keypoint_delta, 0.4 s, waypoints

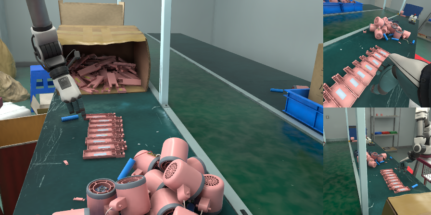R -270 378 1016, 21 93 30, 43 19 -88, 21, tips 15 21 125, 15 72 126, 6 43 74, -10 40 67. Camera 457, 1 33 94, 100 -3 0

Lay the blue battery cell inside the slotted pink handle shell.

R418515556527505475532490487t500500500i500500500m500500500r501500500
